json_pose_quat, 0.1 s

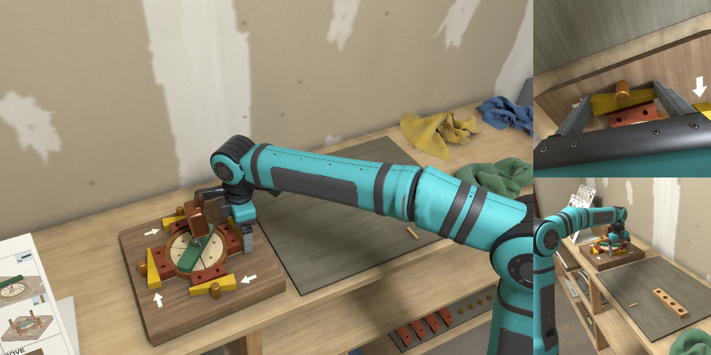R 476 527 926, 0 0 -100, -98 -21 0, 99. Camera -212 538 1710, 74 -8 -67, -11 -99 -1
{"arm": {"position": [0.476, 0.527, 0.926], "rotation": [0.000, -0.778, 0.628, -0.002], "gripper": 0.099}}

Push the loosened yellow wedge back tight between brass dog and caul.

{"arm": {"position": [0.469, 0.525, 0.925], "rotation": [-0.001, -0.779, 0.627, -0.001], "gripper": 0.089}}
